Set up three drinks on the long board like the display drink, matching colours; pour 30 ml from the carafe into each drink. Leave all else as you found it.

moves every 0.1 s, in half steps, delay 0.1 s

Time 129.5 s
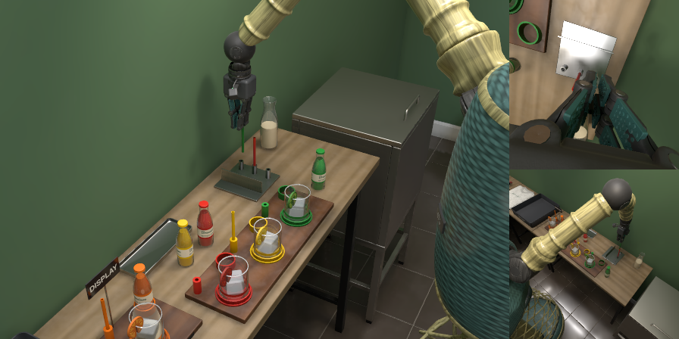C535 R489723632499600500413499549006e566573610

R529500403e487462456
R529504403e483466454
R529504400e481468450
R528502402e479468447
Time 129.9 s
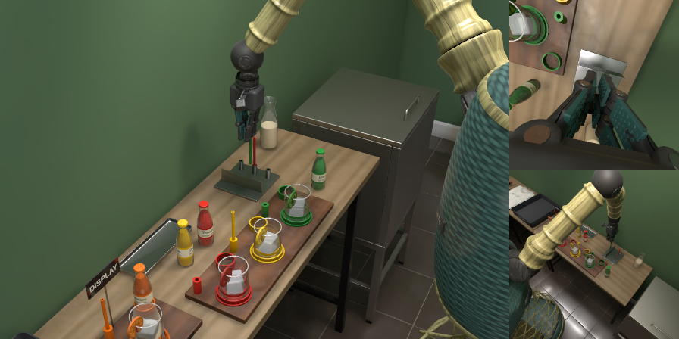C535 R495723611500600500413500549006e562565599

R528502402e476470444
R528502402e474472440
R526510410e468480442
R524520421e462492448
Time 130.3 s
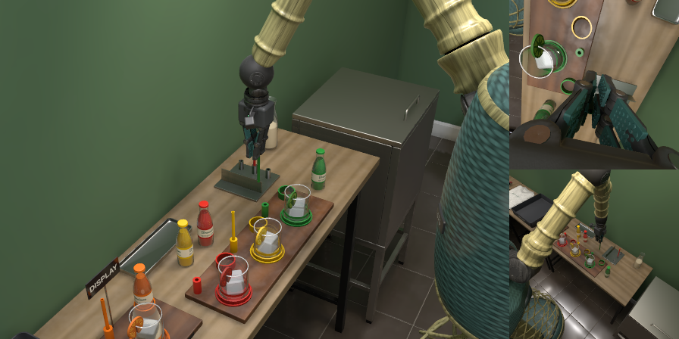C535 R502723590500600500413500549006e556559585

R516532448e461508468
R506536477e468518488
R501524494e484514501
hold
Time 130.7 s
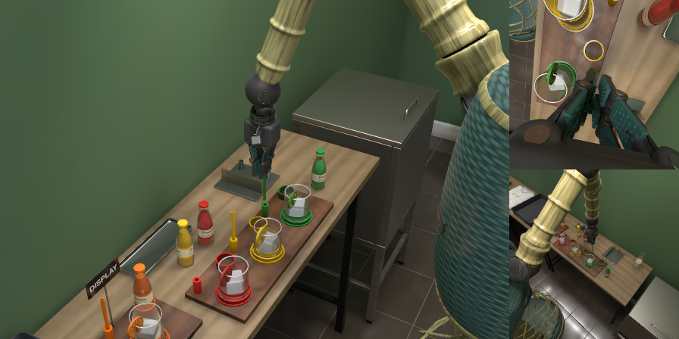C535 R504730581500600500413500549006e549561580

hold
hold
hold
R501504502
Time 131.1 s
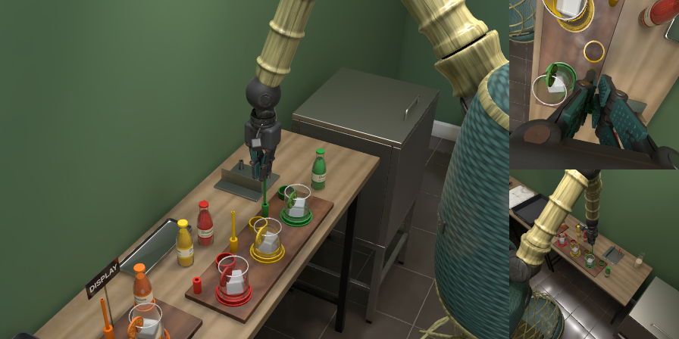C535 R504730581500600500413500549006e549561581

R503508505
R504508502
R502508499
R501510497
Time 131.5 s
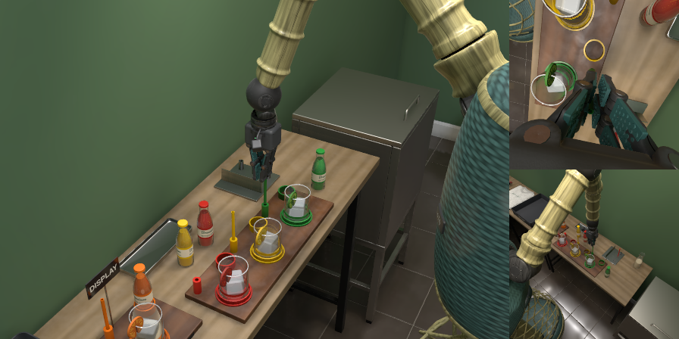C535 R505732581500600500413500549006e548562581

R499510498
hold
hold
hold
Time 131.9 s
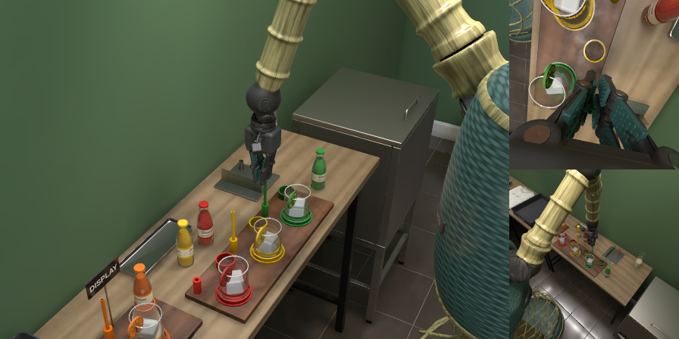C535 R505734581500600500413500549006e547563581

hold
R501518497
R502536499
R500542500
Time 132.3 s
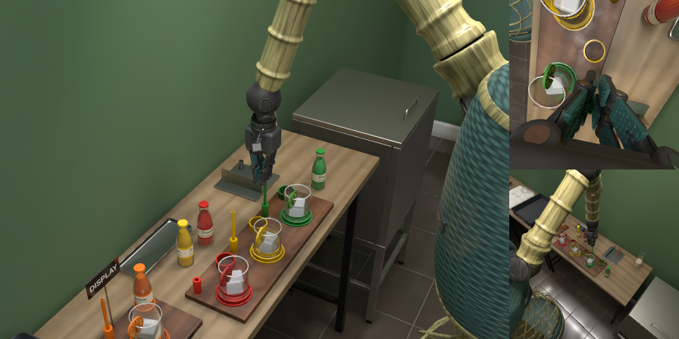C535 R505736581500600500413500549006e543566581

R500534500
R502520499
R502506499500500500515
hold
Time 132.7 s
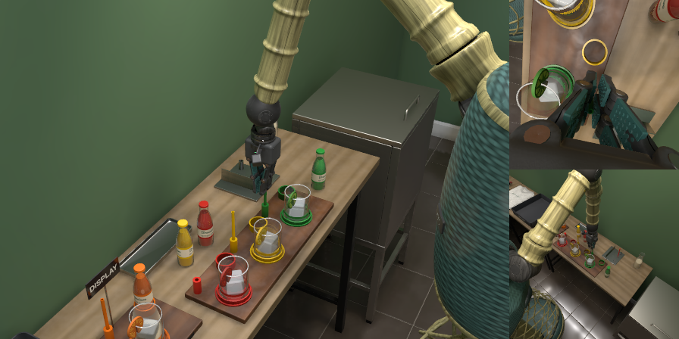C535 R505742581500600500413500549006e540570581

R502498499
hold
R502496499
R501474497
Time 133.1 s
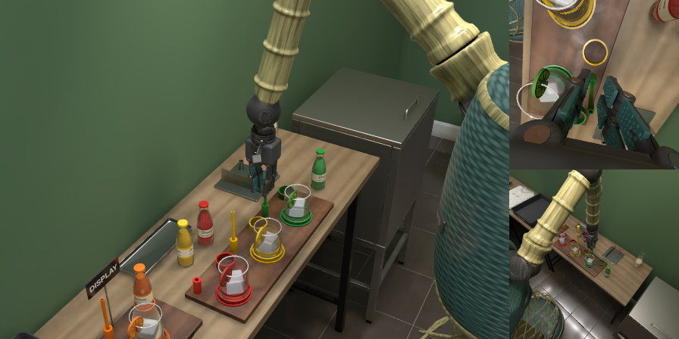C535 R505742581500600500413500549022e540569581

R499448503501500502504
R497428521
R495426542
R488452576
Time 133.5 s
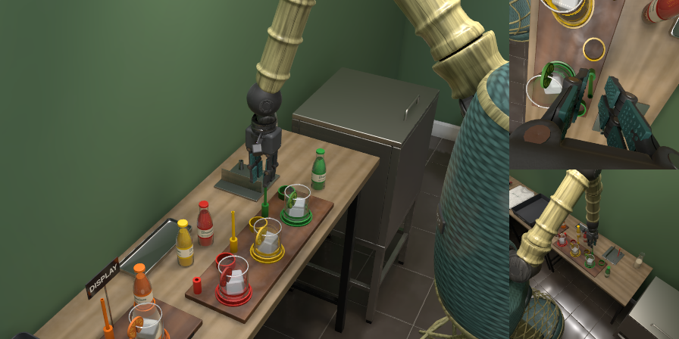C535 R505730584499600500413499549026e553561584

R486484601
R483502613
R483504613
R486502611502502499500
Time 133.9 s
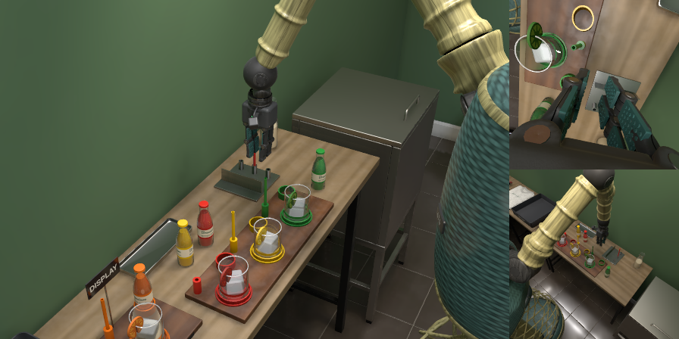C535 R501727606500600499413500549026e563566601

R486502608
R484506605
R485514599
R490528567
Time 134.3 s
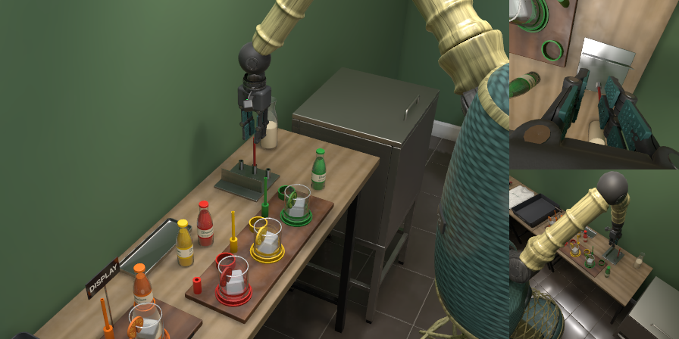C535 R498728629500600499413500549026e569575614

R495536532
R498524508
hold
hold
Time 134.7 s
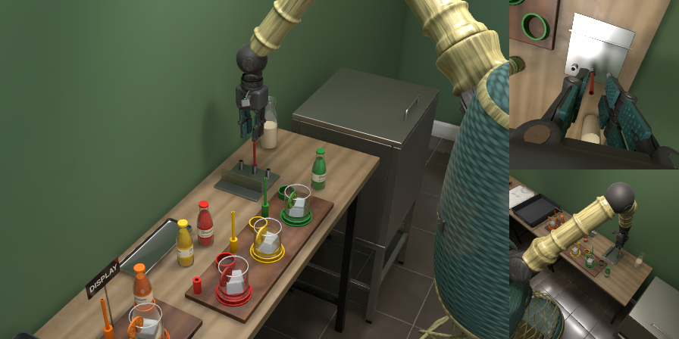C535 R497734637500600500413500549026e567580616

hold
hold
hold
R499502503
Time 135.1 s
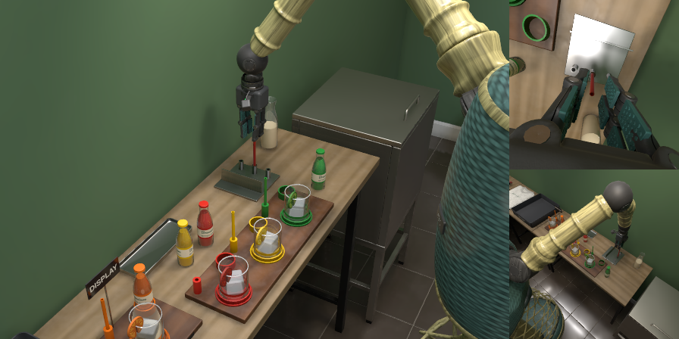C535 R497733636500600500413500549026e567580616

R498500501
hold
hold
hold
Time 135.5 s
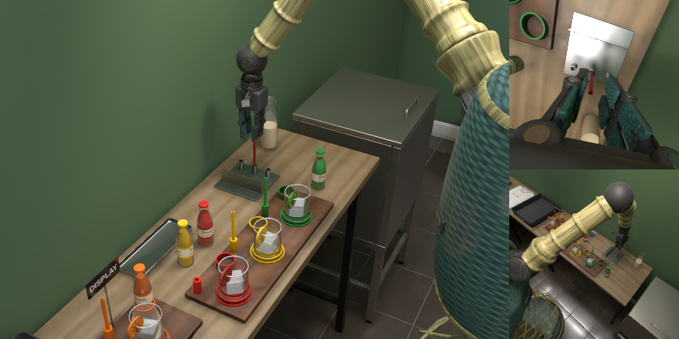C535 R497734637500600500413500549026e567580616

hold
R501520497
R501538494
R502546496
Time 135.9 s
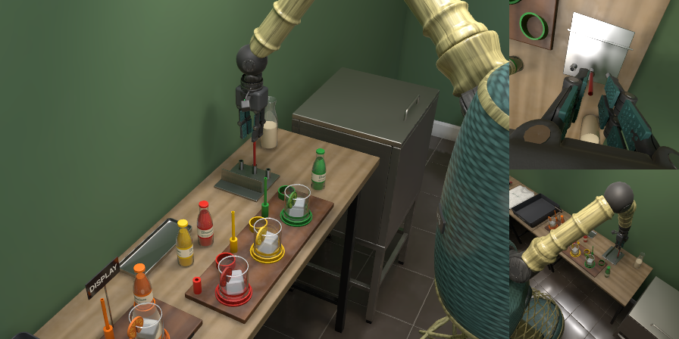C535 R497737636500600500413500549026e564583617

R499542498
R502526499
R502510499
R501500497
